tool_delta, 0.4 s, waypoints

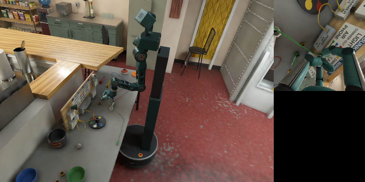R -241 1084 1253, -71 71 6, -70 -71 8, 24, tips 0 29 106, 14 8 137, -13 8 137. Base. Camera 1269, 5 61 79, 100 -8 0

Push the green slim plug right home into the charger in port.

R386527530499481517485t500500500i487493491m513493491
